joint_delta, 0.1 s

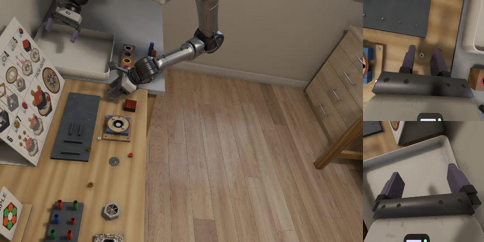R joints -62 -5 12 136 39 -33 123, 145 -257 927, 72 12 -68, 33 -92 19, 94. L joints -36 8 -18 121 25 -54 130, 204 68 856, 35 -56 -75, -85 -53 0, 35. Torso joints 587. Base. Camera 930 567 1657, -68 -18 -71, -47 85 23

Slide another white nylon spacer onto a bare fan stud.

L501499500497500502499500 B500500500
